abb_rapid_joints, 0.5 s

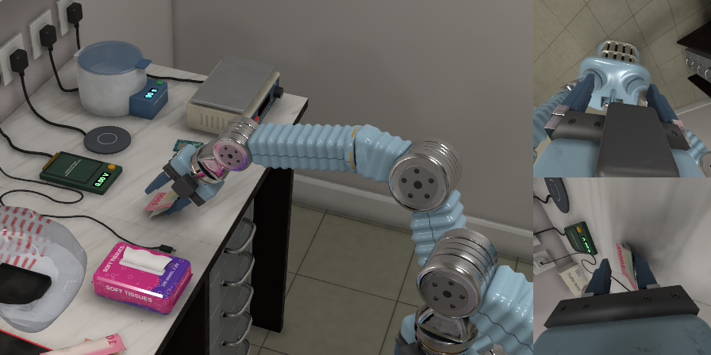R joints 79 3 30 87 -16 34 -88, 395 -711 783, 44 -50 -74, -49 56 -67, 42. L joints -54 17 3 67 -13 113 53, 313 -10 953, 0 0 -100, 0 -100 0, 94. Torso joints 246. Camera 806 502 1812, -36 -71 -61, -90 43 4
T_ROB_R: MoveAbsJ [79.0,2.5,30.4,86.6,-16.3,34.1,-87.8], vmax, fine, tool0;
T_ROB_R: g_MoveTo 42.1;
T_ROB_L: MoveAbsJ [-53.7,16.9,2.7,66.8,-12.7,112.8,53.2], vmax, fine, tool0;
T_ROB_L: g_MoveTo 94.0;
Set_torso [245.6];

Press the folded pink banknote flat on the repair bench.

T_ROB_R: MoveAbsJ [77.3,4.7,30.9,80.6,-18.0,46.5,-87.0], vmax, fine, tool0;
